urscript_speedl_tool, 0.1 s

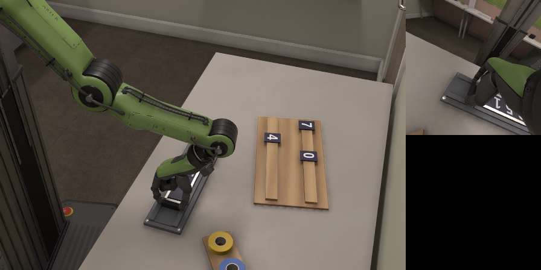R -82 911 812, -8 98 -20, -94 -1 34, 26, tips 15 18 124, 15 73 125, 7 45 62, -11 43 56. Base. Camera 946, 0 65 76, 100 1 0

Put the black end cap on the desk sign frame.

speedl(in_tool([-0.022, 0.003, -0.002, -0.01, -0.04, -0.02]), a=5)
rq_move(227)
set_thumb([0.000, 0.000, 0.000])
set_index([0.000, 0.000, 0.000])
set_middle([0.000, 0.000, 0.000])
set_ring([0.000, 0.000, 0.000])
set_base([0.000, 0.000, 0.00])
